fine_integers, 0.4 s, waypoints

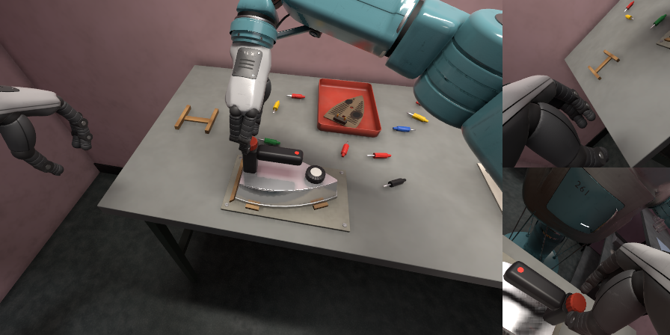R 499 -36 932, 0 1 -100, -92 40 1, 18, tips 15 24 124, 15 70 126, 6 44 74. L 485 245 940, 0 0 -100, -94 33 0, 38, tips 15 -20 124, 23 -73 125, 6 -73 126. Base. Camera 211 -8 1208, 63 -7 -77, -10 -99 0
49917,-3576,93233,-17249,26207,146,1784,1522,2400,12411,1494,6983,12565,619,4384,7427,48479,24539,94044,-18175,25548,13,3793,1500,-2012,12411,2333,-7269,12544,618,-7341,12557,0,0,0

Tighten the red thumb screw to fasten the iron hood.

49956,-3620,93315,-22606,21848,-90,1750,1447,2463,12419,1474,6950,12562,613,4398,7454,48478,24539,94020,-18178,25558,3,3816,1518,-2019,12413,2337,-7272,12542,550,-7306,12555,-13,-11,0
